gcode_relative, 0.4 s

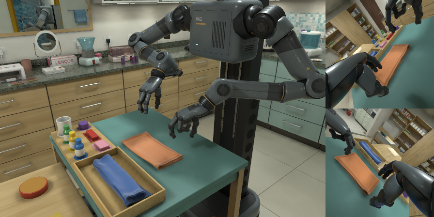R 414 -60 130, 13 2 -99, 95 28 13, 70, tips 17 3 123, 27 90 124, 6 90 124, -13 40 66. L 409 141 87, 14 -8 -99, -87 46 -17, 56, tips 17 -10 123, 27 -83 125, 6 -83 125, -13 -40 67. Base. Camera 969 755 544, -56 -73 -39, -79 61 -2

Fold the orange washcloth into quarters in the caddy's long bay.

T1 G91 G1 X16.9 Y-85.6 Z2.3 A-1.0 B3.8 C6.9 S70.0
T2 G91 G1 X22.8 Y0.9 Z-2.2 A1.0 B0.4 C-16.5 S56.1
